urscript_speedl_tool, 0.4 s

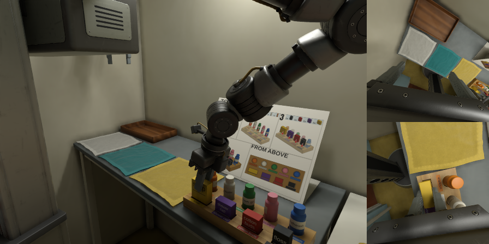R 51 334 551, -19 96 19, 71 0 71, 24. L -309 -4 1092, 0 100 0, 87 0 -49, 110. Camera 1219, 0 27 96, 100 1 0

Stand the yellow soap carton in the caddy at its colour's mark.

speedl(in_tool([-0.012, 0.000, 0.042, 0.00, 0.00, 0.00]), a=5) # right
rq_move(207) # right
speedl(in_tool([0.000, 0.000, 0.000, 0.00, 0.00, 0.00]), a=5) # left
rq_move(0) # left
